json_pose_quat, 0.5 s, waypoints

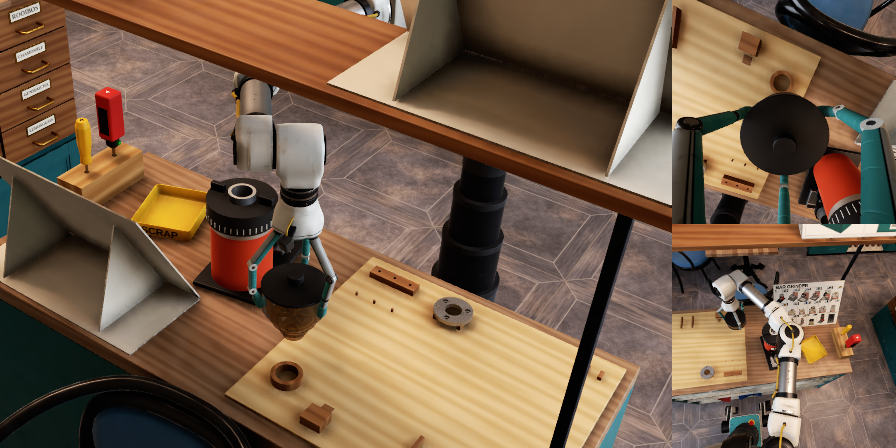R 660 -47 980, -1 0 -100, -14 -99 0, 104, tips 0 -58 199, 51 30 200, -50 30 200. Base. Camera 1653 625 1991, -70 -42 -58, -55 83 6
{"arm": {"position": [0.660, -0.047, 0.980], "rotation": [0.001, -0.998, 0.068, 0.003], "gripper": 0.104, "thumb": [0.000, -0.058, 0.199], "index": [0.051, 0.030, 0.200], "middle": [-0.050, 0.030, 0.200]}, "base": [0.000, 0.000, 0.000]}

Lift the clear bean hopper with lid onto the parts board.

{"arm": {"position": [0.682, -0.034, 0.970], "rotation": [0.002, -0.998, 0.062, -0.002], "gripper": 0.089, "thumb": [0.000, -0.033, 0.197], "index": [0.019, 0.009, 0.195], "middle": [-0.019, 0.010, 0.196]}}
